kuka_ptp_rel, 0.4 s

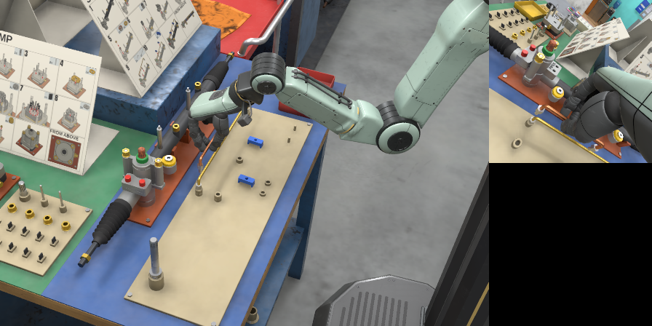R joints -21 13 110 -17 -89 21, 613 156 1040, 1 -3 -100, 100 -10 1, 3, tips 19 45 148, 31 66 150, 8 67 150, -14 51 68. Torso joints 786. Camera 276 1249 2034, 16 -72 -68, -96 -26 5

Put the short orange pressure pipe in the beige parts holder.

PTP_REL {A1 -1.63, A2 -7.35, A3 0.63, A4 -1.12, A5 6.11, A6 3.24}
GRIP(0.0)
